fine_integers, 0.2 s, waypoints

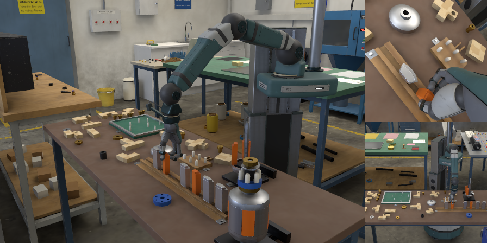R 367 -563 78, 38 -47 -80, -50 62 -60, 12, tips 18 50 120, 24 76 99, 5 78 104. Base. Camera 1526 -570 569, -95 7 -29, 8 100 -2
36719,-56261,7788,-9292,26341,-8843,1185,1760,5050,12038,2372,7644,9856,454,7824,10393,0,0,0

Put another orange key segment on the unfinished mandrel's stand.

36730,-56284,8038,-9287,26335,-8859,0,1868,6116,11474,2345,7469,9852,459,7682,10384,-14,0,3
